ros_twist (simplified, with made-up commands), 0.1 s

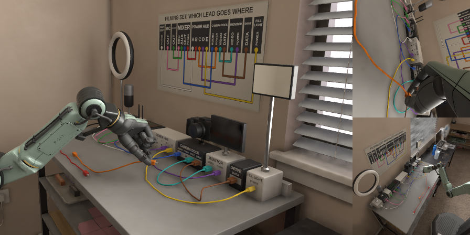R 671 -152 880, 47 -31 -82, 64 77 8, 0, tips 18 43 148, 22 70 150, 8 54 76, -14 52 67. Base. Camera 332 -1006 1217, 44 87 -22, 89 -45 3

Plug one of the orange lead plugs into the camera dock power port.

twist: {linear: {x: 0.097, y: 0.074, z: -0.007}, angular: {x: -0.01, y: -0.04, z: 0.75}}
gripper: {position: 0.000}
thumb: {thumb_x: 0.000, thumb_y: 0.000, thumb_z: 0.000}
index: {index_x: 0.000, index_y: 0.000, index_z: 0.000}
middle: {middle_x: 0.000, middle_y: 0.000, middle_z: 0.000}
ring: {ring_x: 0.000, ring_y: 0.000, ring_z: 0.000}
cmd_vel: {linear: {x: 0.000, y: 0.000}, angular: {z: 0.00}}
